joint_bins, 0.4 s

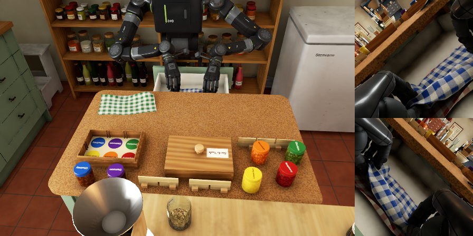R joints 57 21 -71 114 9 -79 60, 491 32 764, 24 8 -97, 91 31 26, 0, tips 15 44 123, 19 57 126, 4 56 125, -13 50 122, -28 52 109. L joints 44 55 -55 123 17 -59 56, 508 191 760, 28 -5 -96, -94 20 -29, 0, tips 16 -46 122, 22 -58 125, 4 -56 125, -13 -52 122, -28 -53 109. Torso joints 190. Base. Camera 1664 186 1590, -75 -10 -66, -11 99 -3

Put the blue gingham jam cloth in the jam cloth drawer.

128 128 128 130 128 127 128 19 125 100 139 129 145 133 127 138 131 128 136 128 128 136 128 126 130 129 132 127 126 130 24 125 157 140 128 112 134 128 118 130 128 122 128 128 121 128 128 128 128 128
